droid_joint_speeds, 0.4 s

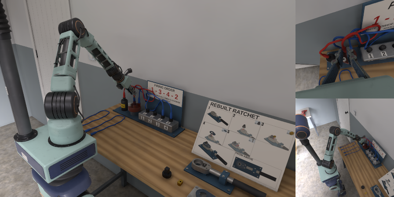R joints -46 40 -27 105 -22 -2 49, 658 229 184, 67 8 -74, 8 -100 -3, 14. Torso joints 452. Base. Camera -338 -742 737, 70 59 -40, 65 -76 1

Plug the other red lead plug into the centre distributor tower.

[-0.02, 0.13, -0.03, -0.03, 0.06, -0.08, 0.02, 1.00, 0.000, 0.000, 0.000, 0.000]
